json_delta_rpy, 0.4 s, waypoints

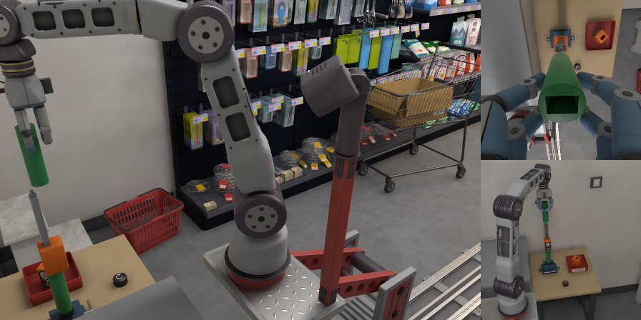R 701 -250 571, 0 0 -100, -3 -100 0, 31, tips 19 -22 146, 18 24 147, -18 5 140, -18 -5 140. Camera 770 646 926, -50 -74 -46, -83 56 0

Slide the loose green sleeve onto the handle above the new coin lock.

{"arm": {"position": {"x": 19.9, "y": -1.7, "z": -1.6}, "rotation": {"roll": 0.0, "pitch": 0.0, "yaw": 1.7}, "grip": 0.13, "thumb": {"thumb_x": -0.9, "thumb_y": 36.4, "thumb_z": -18.8}, "index": {"index_x": -1.0, "index_y": -49.0, "index_z": -30.0}, "middle": {"middle_x": 0.0, "middle_y": -26.9, "middle_z": -18.0}, "ring": {"ring_x": 0.0, "ring_y": 26.5, "ring_z": -17.7}}}
